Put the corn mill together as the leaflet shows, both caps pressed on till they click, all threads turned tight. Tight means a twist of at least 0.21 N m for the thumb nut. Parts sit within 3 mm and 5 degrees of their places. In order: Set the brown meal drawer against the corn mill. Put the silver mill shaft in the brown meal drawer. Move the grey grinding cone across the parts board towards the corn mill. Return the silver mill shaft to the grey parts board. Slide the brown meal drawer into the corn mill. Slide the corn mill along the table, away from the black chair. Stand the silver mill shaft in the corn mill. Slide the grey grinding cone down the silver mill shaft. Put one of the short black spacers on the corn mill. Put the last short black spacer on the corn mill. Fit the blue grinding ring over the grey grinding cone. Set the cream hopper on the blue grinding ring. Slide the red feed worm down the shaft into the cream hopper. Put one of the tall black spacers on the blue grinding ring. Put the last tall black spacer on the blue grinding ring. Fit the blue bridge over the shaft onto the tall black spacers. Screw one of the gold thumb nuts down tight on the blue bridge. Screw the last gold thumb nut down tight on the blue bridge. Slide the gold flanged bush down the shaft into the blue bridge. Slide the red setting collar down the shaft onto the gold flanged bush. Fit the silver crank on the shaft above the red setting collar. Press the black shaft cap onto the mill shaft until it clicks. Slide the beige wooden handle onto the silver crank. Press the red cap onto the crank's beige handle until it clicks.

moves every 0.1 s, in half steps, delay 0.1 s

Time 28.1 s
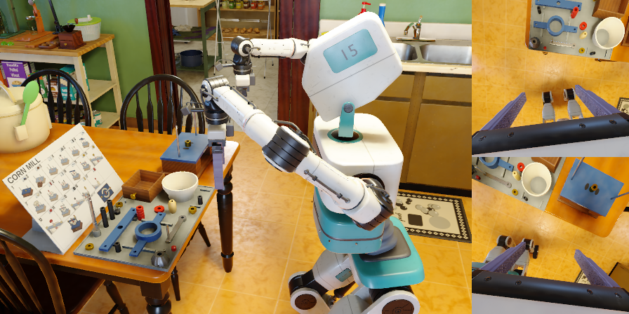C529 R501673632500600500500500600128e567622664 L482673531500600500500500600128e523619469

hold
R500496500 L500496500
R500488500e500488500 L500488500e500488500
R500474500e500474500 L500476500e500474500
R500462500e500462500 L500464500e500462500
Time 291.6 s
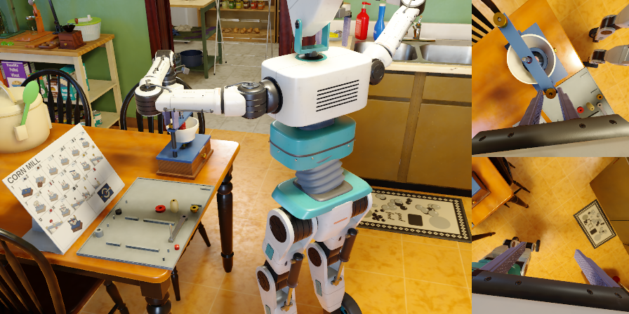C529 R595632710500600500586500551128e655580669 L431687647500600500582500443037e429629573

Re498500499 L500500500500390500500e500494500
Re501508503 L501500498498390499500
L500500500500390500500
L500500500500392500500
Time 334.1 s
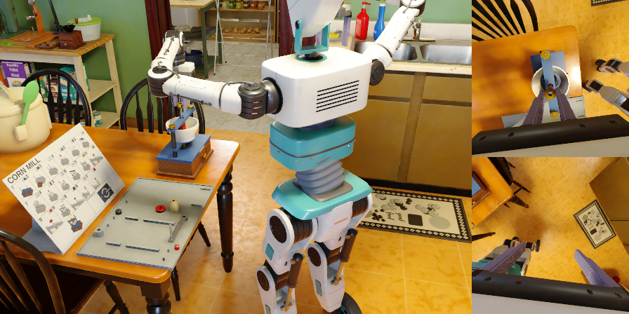C529 R595632710500600500586500551128e655580669 L438674671499600500596501473029e436622597

L500454500e507474505
L498464499
L500480500
hold
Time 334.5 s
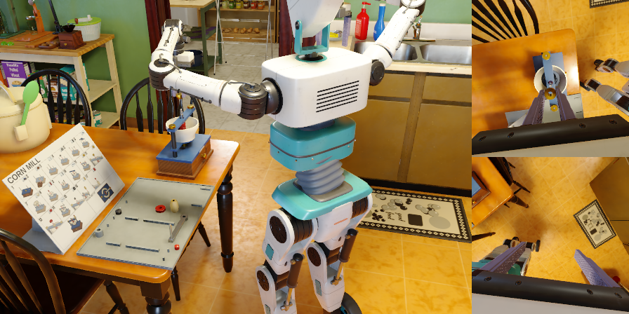C529 R595632710500600500586500551128e655581669 L438664671499600500596501472029e437617598

hold
hold
hold
L500520500
L500542500
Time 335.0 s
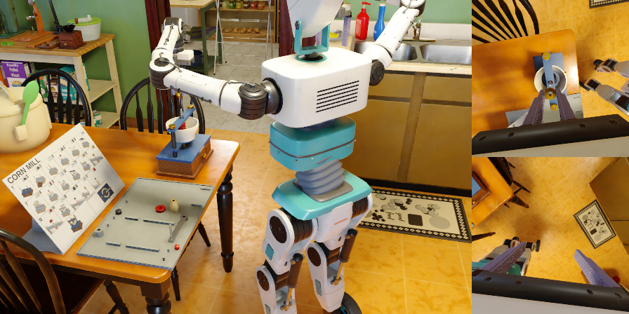C529 R595632710500600500586500551128e655581669 L438663671499600500596501472029e437616599

L500554500
L500552500
L500540500
L500526500
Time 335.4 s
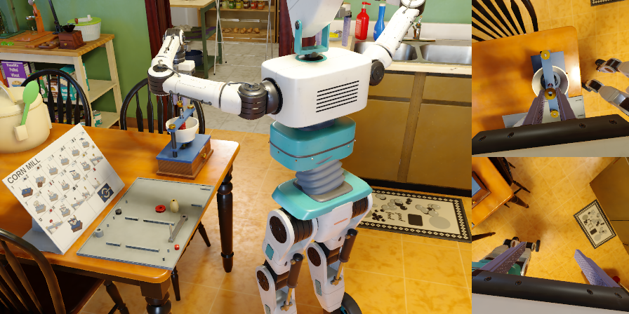C529 R595632710500600500586500551128e655581669 L438675671499600500596501472029e436621597

L500518500
L500520500
L500526500
L500532500
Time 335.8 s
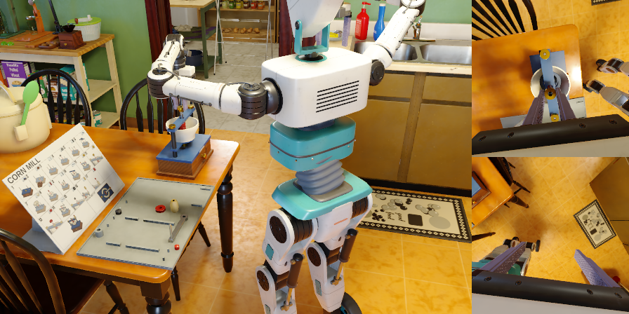C529 R595632710500600500586500551128e655581669 L438679671499600500596501472029e435624597

L500532500
L500524500
L500516500
L500512500
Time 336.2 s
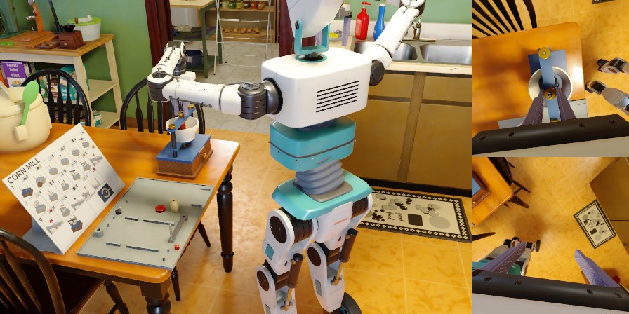C529 R595632710500600500586500551128e655581669 L438685671499600500596501472029e435627596

hold
hold
hold
L500500500
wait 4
L500502500
L500504500e500494500
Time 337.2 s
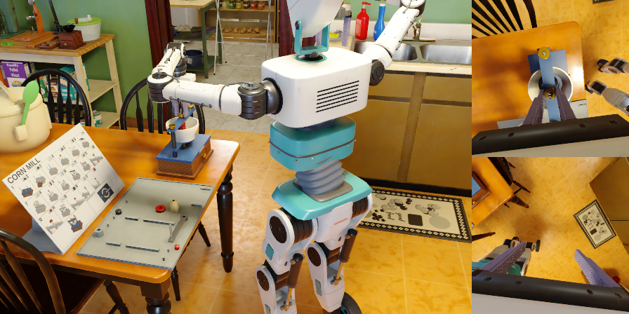C529 R595632710500600500586500551128e655581669 L438686671499600500596501472029e435628596

hold
hold
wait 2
L499502502
hold
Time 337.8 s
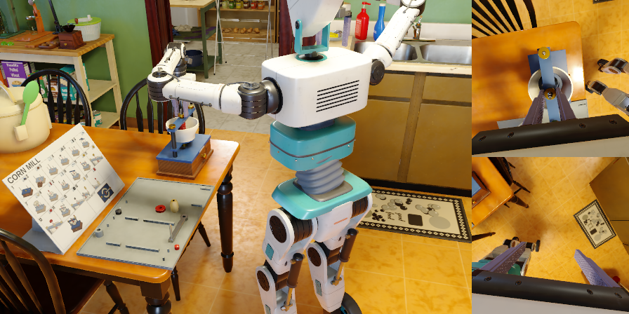C529 R595632710500600500586500551128e655580669 L438686671499600500596501472029e435627596

hold
L500500500
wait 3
L499500502
hold
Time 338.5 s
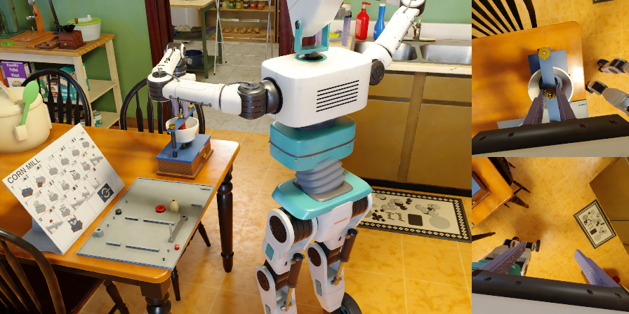C529 R595632710500600500586500551128e655580669 L438687671499600500596501472029e435627596

L500500500
hold
L500502500
hold
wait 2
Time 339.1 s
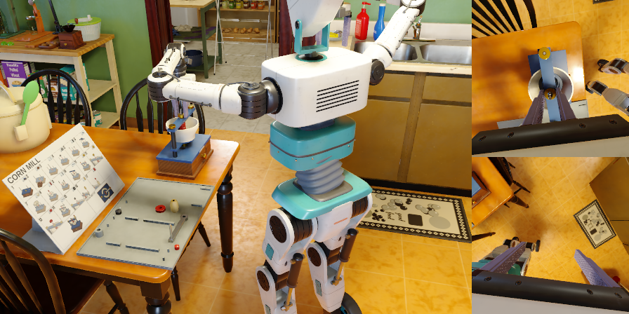C529 R595632710500600500586500551128e655580669 L438687671499600500596501472029e435627597

L500504500
L500508500
L500510500
L498508499
hold
